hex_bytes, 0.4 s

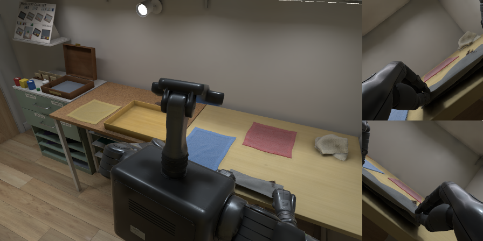R 377 810 687, 17 68 71, 15 -73 66, 0, tips 15 41 125, 21 51 126, 4 47 126, -13 47 122, -28 49 109. L 215 812 775, 45 68 58, -43 73 -53, 0, tips 15 -43 124, 21 -51 126, 4 -48 126, -12 -47 122, -28 -49 109. Base. Camera 1602, 0 54 84, 100 1 0

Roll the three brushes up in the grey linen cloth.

8177978097B47F97FDFF38008008008008008008008008008008008008008008008168787EF84A7F2810FFF800800800800800800800800800800800800800800800800800800
